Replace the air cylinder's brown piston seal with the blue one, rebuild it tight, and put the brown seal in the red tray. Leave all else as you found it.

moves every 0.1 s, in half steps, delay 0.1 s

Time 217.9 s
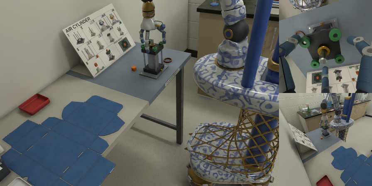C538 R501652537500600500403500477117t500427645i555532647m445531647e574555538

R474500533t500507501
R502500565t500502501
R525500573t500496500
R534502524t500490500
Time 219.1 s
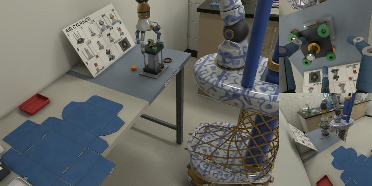C538 R497651541500600500402500478104t500447647i555532647m444531647e572556541

Rt500487499
Rt500496500
R500500500t500500501
R504500498t500502500
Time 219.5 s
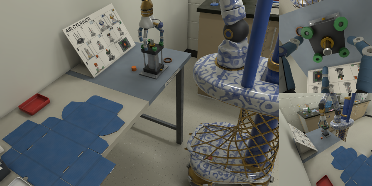C538 R499652545500600500403500478113t500434647i555532647m444531647e573556540

R517498480e513494491
R523498460
R494498439
R456500432
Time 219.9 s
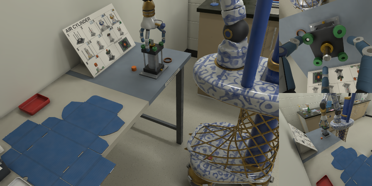C538 R503652539500600500403500477113t500433646i555532647m444531647e575555538

R450500478t500506501
R476500534t500505501
R518500568t500501500
R544500568
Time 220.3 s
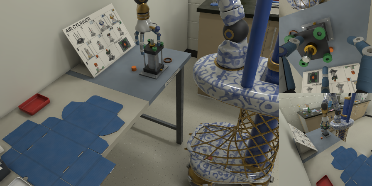C538 R495651538500600500403500477108t500441647i555532647m444531647e571557541

R544502523t500490500
R526500467t500487499
R485500431t500497500
R456500432
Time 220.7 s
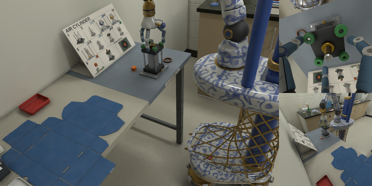C538 R502652539500600500403500477115t500431646i555532647m444531647e574555538

R456498477t500509501
R477500533t500510501
R519500564t500503500e518500521
R543500567t500498500
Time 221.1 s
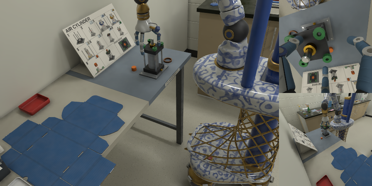C538 R495652536500600500403500477110t500438647i555532647m444531647e569557540

R520500539t500490500
R478500505t500485499
R445502489t500496500
R438502486t500500499
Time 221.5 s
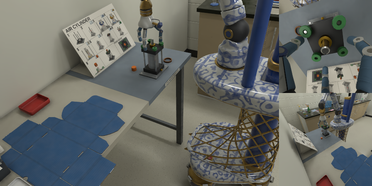C538 R497651544500600500403500477112t500436647i555532647m444531647e571557543

R442500487t500502500
R448500493
R462498516
R480498542
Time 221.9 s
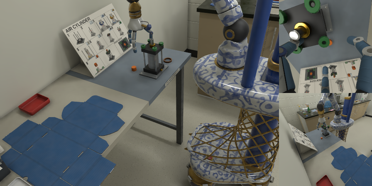C538 R484652542501600500403501477112t500436646i555532647m444531647e561563546

R505500560
R527502567
R534502524t500489500
R529498466t500489499
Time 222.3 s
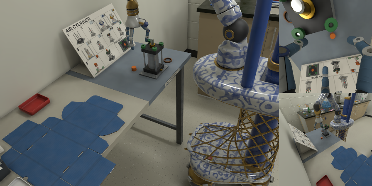C538 R485652553501600499402500478109t500440647i555532647m444531647e562564549

R501498434t500497500
R477498431t500503500
R467498477t500509502
R474500533t500507501
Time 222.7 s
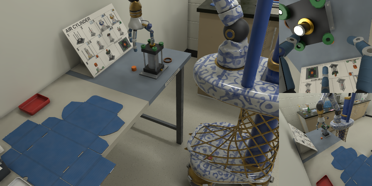C538 R485651543500600500403500477116t500430646i555532647m444531647e561563545

R502500565t500502500e502512530
R525502573
R535502527t500490499
R529500466t500489499
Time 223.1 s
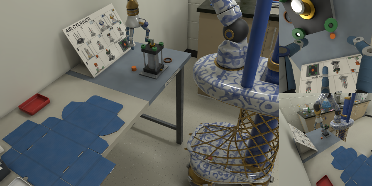C538 R485652554501600500402500478109t500440647i555532647m444531647e562564549

R501498432t500497500
R476498430t500503501
R467500477t500509502
R476502534t500507501
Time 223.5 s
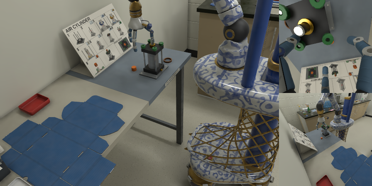C538 R485651542500600500403500477115t500431646i555532647m444531647e561563546

R500500567t500502500
R522500573
R534502524t500490499
R529500466t500490499
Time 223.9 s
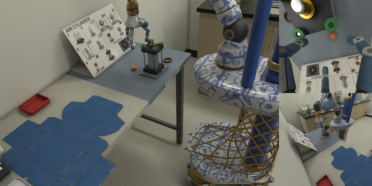C538 R485652553501600499402500478109t500440647i555532647m444531647e562564549

R500498433t500497500
R476498430
R467498477t500509502e473516505
R476500534t500507501
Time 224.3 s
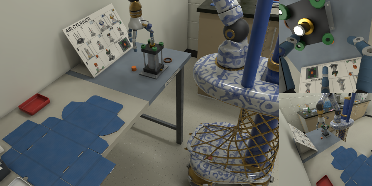C538 R484651542500600500403500477114t500433646i555532647m444531647e560564546

R500500567t500502500
R522502573
R535502527t500490499
R527500465t500490499
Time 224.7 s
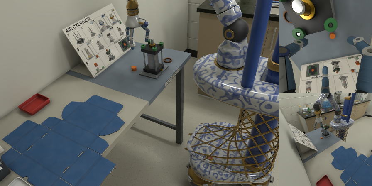C538 R485652554500600500402500478109t500440647i555532647m444531647e562564549

R493498432t500498500
R463500427
R458498476t500511502
R479500534t500509501
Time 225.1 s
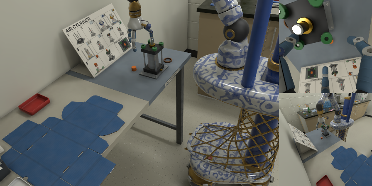C538 R482651541500600500403500477114t500432646i555532647m444531647e559565546

R518500566500500500500t500502500
R546500565
R542500543t500490500
R523500517t500483499
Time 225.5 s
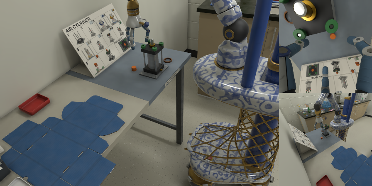C538 R484651552500600500403500477103t500449647i555532647m444531647e562564549

Rt500495499
Rt500500499
R502498497t500502500
R509498478
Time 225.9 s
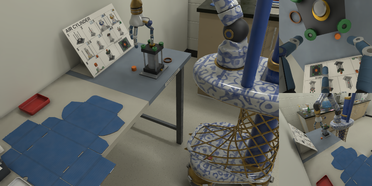C538 R487652554501600500403501477113t500435646i555532647m444531647e564563549

R511500457e509490489
R483500437
R452500434
R449500475t500506501
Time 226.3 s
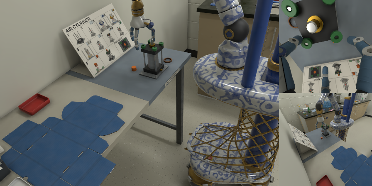C538 R487651546501600501403501477116t500430645i555532647m444531647e563563547

R475500532t500508502
R517500570t500502501
R545500571t500499500
R546500524t500490499
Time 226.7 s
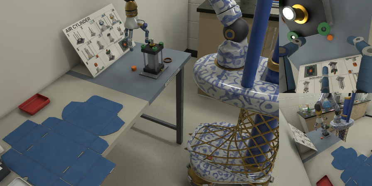C538 R483651551500600500403500477103t500449647i555532647m444531647e562564549

R525500468t500487499
R483500437t500496499
R452500434t500501500
R450500452t500509501
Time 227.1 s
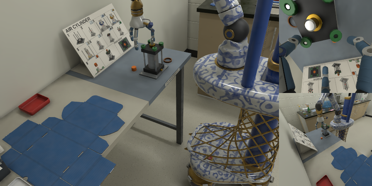C538 R486652545501600500403501477120t500424644i555532647m444531647e560564546

R463500476t500514502
R477500492t500504501
R481500493t500501500
R493500474t500499500
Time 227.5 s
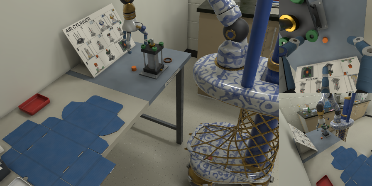C538 R478652540501600500403501477111t500437647i555532647m444531647e555567545

R506498457t500499500
R497498437e491500485
R477498431
R466500479t500509501
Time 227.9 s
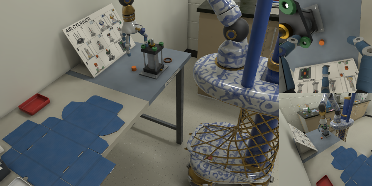C538 R477651530500600500403500477116t500429646i555532647m444531647e552567542

R476500534
R502498568t500501500
R523500572t500496500
R533502526t500488500
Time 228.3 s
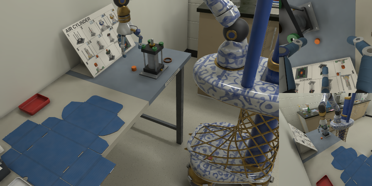C538 R473651534500600500402500478105t500446647i555532647m444531647e551569544

R528500468t500487499
R501498432t500497500
R478498429t500502500
R469498478t500509501
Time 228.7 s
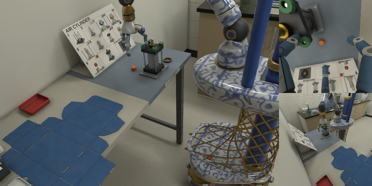C538 R477651530500600500403500477117t500428646i555532647m444531647e552567542

R476500534t500506501
R500500567t500502500
R522502573
R535502527t500489499
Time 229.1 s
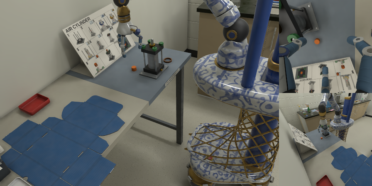C538 R473651533500600500402500478105t500446647i555532647m444531647e551569543

R530500467t500487499
R500498433t500497500e495496482
R476500430e473512483
R469500478t500509502
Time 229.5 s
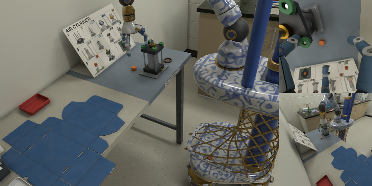C538 R477651530500600500403500477117t500428645i555532647m444531647e552567542

R476500534t500506501
R500498567t500502500
R524502574
R535502527t500489499
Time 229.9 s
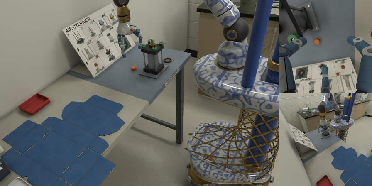C538 R473651533500600500402500478105t500445647i555532647m444531647e551569544

R529498466t500487499
R501498432t500497500
R477500431
R467500477t500509501
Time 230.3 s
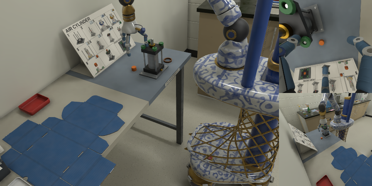C538 R477651530500600500403500477117t500428645i555532647m444531647e553567542

R475500532
R502500560t500502500
R523500569t500497500
R526502549t500489500
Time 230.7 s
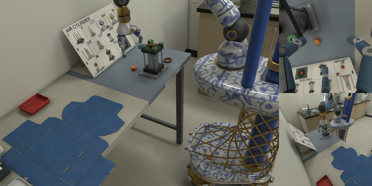C538 R473651533500600500402500478105t500445647i555532647m444531647e551569543

Rt500483499
Rt500495499
Rt500501500
hold
